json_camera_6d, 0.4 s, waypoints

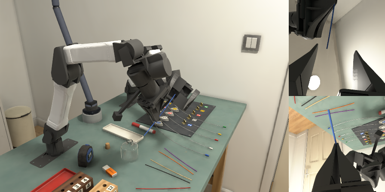R 37 76 781, 48 64 61, -61 -26 75, 2. L 110 25 862, -4 6 -100, 80 60 0, 75. Camera 568, 0 -93 -37
{"right": {"position": [0.037, 0.076, 0.781], "rotation": [-0.636, 0.726, -0.261, -0.607, -0.263, 0.750], "gripper": 0.002}, "left": {"position": [0.110, 0.025, 0.862], "rotation": [-0.603, 0.795, 0.071, 0.797, 0.605, 0.000], "gripper": 0.075}}

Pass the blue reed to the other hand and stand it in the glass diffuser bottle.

{"right": {"position": [0.038, 0.076, 0.781], "rotation": [-0.637, 0.727, -0.258, -0.606, -0.265, 0.750], "gripper": 0.000}, "left": {"position": [0.110, 0.021, 0.860], "rotation": [-0.599, 0.798, 0.062, 0.799, 0.601, -0.008], "gripper": 0.075}}
